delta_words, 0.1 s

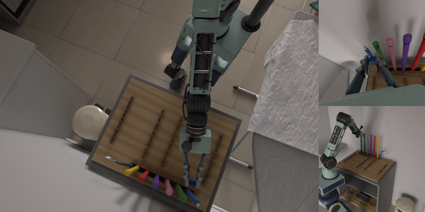R 108 779 -81, -1 51 -86, -98 17 12, 21. Base. Camera 1100, -1 97 22, 100 1 0

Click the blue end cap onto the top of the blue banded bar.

R right 11 up 39 near 39 tipnear 2 ccw 5 tipright 3 close 21 B500500500
